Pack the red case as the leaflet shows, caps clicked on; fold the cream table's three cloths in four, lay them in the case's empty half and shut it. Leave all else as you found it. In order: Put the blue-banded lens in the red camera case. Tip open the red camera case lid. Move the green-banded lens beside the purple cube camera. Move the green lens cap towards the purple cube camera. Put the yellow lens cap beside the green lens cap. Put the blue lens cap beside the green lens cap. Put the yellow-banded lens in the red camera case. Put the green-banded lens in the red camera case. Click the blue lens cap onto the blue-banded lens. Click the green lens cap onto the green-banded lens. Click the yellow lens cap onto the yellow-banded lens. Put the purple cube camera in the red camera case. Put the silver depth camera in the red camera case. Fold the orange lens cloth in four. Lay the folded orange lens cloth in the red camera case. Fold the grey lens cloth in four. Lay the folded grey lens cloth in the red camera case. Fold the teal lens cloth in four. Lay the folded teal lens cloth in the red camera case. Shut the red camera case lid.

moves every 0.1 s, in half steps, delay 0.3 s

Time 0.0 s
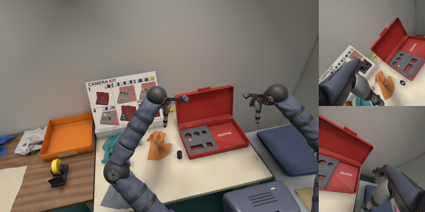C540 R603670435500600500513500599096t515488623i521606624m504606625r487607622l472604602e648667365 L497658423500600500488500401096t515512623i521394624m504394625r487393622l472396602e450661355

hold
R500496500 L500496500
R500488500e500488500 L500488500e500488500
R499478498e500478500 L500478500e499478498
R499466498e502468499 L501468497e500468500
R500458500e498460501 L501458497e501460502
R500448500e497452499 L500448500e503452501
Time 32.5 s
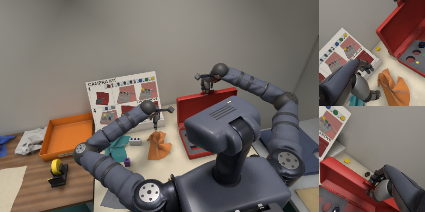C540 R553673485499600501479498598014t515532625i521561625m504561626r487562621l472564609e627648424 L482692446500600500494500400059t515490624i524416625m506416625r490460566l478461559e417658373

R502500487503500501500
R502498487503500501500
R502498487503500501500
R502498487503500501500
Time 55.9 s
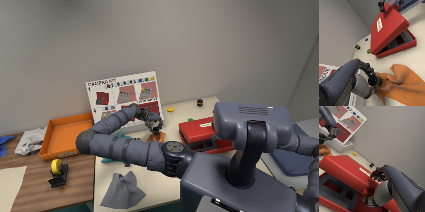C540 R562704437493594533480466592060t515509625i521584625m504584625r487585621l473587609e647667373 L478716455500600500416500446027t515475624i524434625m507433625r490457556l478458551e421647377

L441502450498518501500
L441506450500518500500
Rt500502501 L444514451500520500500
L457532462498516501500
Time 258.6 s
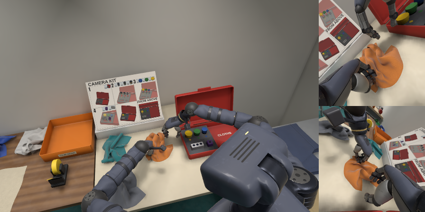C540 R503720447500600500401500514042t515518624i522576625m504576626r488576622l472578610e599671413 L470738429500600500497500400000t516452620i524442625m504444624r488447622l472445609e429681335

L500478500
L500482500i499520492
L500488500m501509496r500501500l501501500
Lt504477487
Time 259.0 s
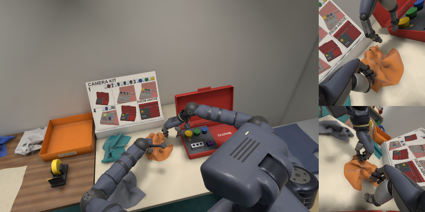C540 R503720447500600500401500514042t515518624i522576625m504576626r488576622l472578610e599671413 L470733429500600500497500400000t515452621i521441626m504445624r488448622l472446609e429679335

Li497521491
hold
hold
Li492516493r500501500
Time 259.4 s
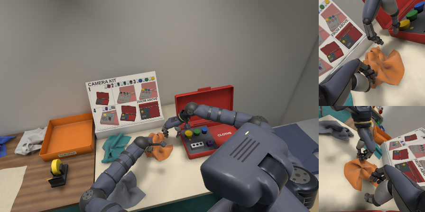C540 R503720447500600500401500514042t515518624i522576625m504576626r488576622l472578610e599671413 L470731429500600500497500400000t516452621i524442626m505444625r488449622l473447609e428678335

Li492515493l500501500
Li494516493m500510496
Li498518492
hold
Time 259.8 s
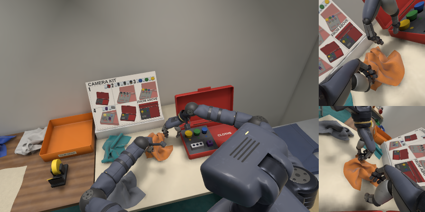C540 R503720447500600500401500514042t515518624i522576625m504576626r488576622l472578610e599671413 L470731429500600500497500400000t513451620i522444625m504444625r488450622l473447609e428679335

Lt505477487m501511495
Li493515493
hold
hold
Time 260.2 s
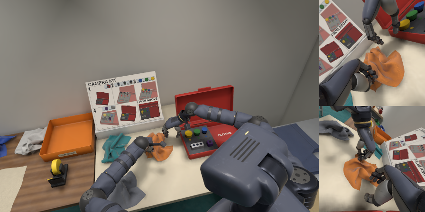C540 R503720447500600500401500514042t515518624i522576625m504576626r488576622l472578610e599671413 L470731429500600500497500400000t514451620i527448624m504443626r488450622l473448609e428679335

Li499517492
Lm501512494
hold
hold
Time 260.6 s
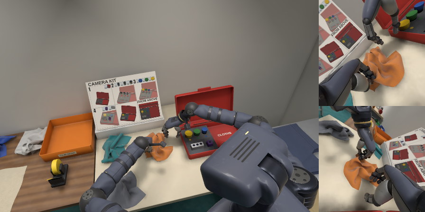C540 R503720447500600500401500514042t515518624i522576625m504576626r488576622l472578610e599671413 L470731429500600500497500400000t511450620i520446625m503442626r488450622l473448609e428679335

hold
hold
R497504495500492500500
R493508490500484500500
R491514487500476500500
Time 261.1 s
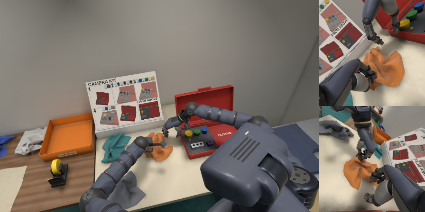C540 R503720447500600500401500514042t515518624i522576625m504576626r488576622l472578610e599671413 L470731429500600500497500400000t511450620i523446625m503442626r488450622l473448609e428679335

R489516483500470500500
R488516482500468500500
R486516483500468500500i499499500m500499500r500499500
R486516483500468500500
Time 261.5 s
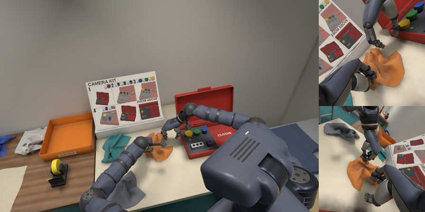C540 R501723445500600500400500497042t515518624i522576625m504576626r488576622l472578610e595674413 L470731429500600500497500400000t511450620i523446625m503442626r488450622l473448609e428679335

R488518482500468500500
R488518482500468500500
R489518483500470500500l500499500
R492522489500480500500
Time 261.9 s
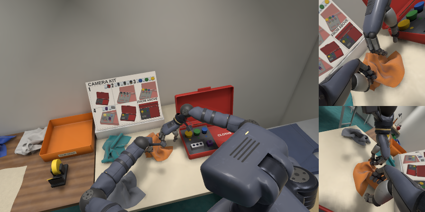C540 R498727441500600500404500473041t515518624i521575625m504575626r488576622l472578610e589677412 L470731429500600500497500400000t511450620i523446625m503442626r488450622l473448609e428679335

R495530496500490500500
R499532498500496500500 L500500500
R499530498
R500524500
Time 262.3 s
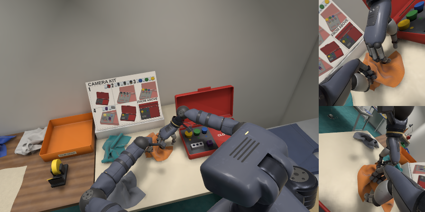C540 R496732438500600500409500458041t515518624i521575625m504575626r488576622l472577610e583679410 L470731429500600500497500400000t512450620i523446625m503442626r488450622l473448609e428679335

R502516499
R502508499
hold
hold
